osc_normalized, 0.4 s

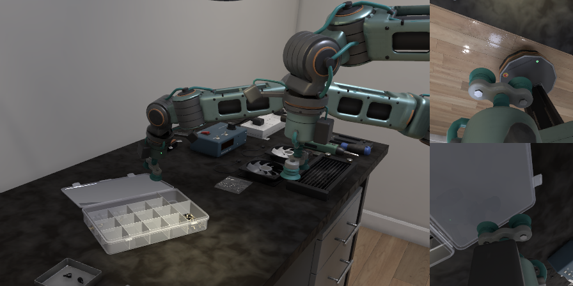R 743 -461 789, 10 -29 -95, 29 -91 31, 40. L 561 20 996, 0 -2 -100, -65 -76 1, 40. Camera 873 689 1297, -23 -91 -34, -97 22 7

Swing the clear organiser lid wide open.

[-0.253, 0.215, 0.442, -0.165, -0.055, 0.010, -1.00, 0.000, 0.000, 0.000, 0.000, 0.000, 0.000, -1.00]
